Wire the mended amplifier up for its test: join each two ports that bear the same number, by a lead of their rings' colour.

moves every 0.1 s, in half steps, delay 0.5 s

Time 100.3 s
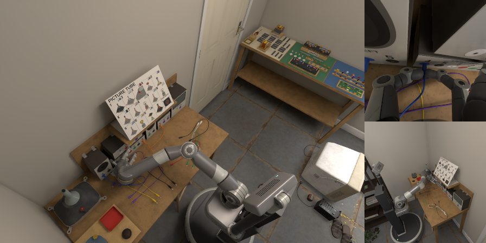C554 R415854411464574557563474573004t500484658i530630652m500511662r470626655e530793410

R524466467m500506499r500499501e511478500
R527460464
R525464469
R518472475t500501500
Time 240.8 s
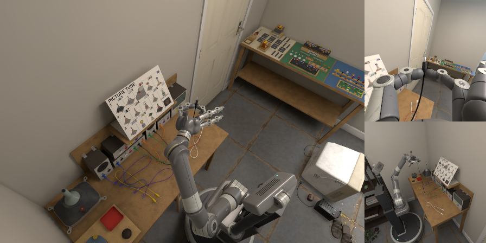C554 R532696419534500594593486467004t500484658i530625657m500510661r470626655e546771302

hold
hold
hold
hold
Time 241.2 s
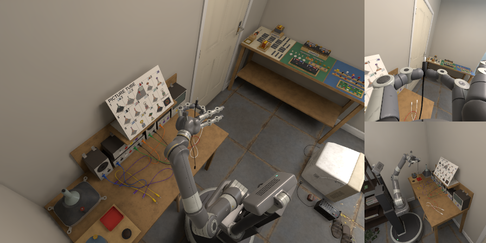C554 R532696419534500594593486467004t500484658i530625657m500510661r470626655e546771302

hold
hold
hold
hold
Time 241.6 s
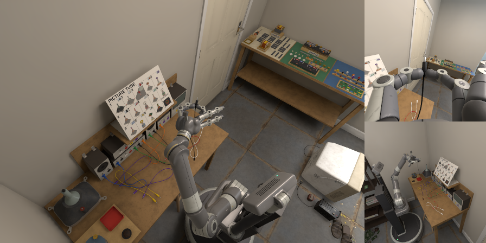C554 R532696419534500594593486467004t500484658i530625657m500510661r470626655e546771302

hold
hold
hold
hold
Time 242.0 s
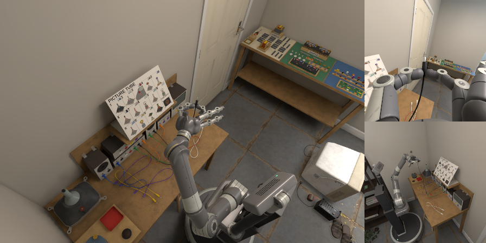C554 R532696419534500594593486467004t500484658i530625657m500510661r470626655e546771302

hold
hold
hold
hold
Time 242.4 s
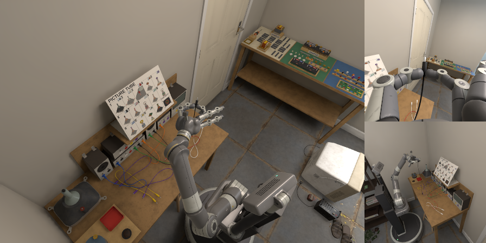C554 R532696419534500594593486467004t500484658i530625657m500510661r470626655e546771302

hold
hold
hold
hold
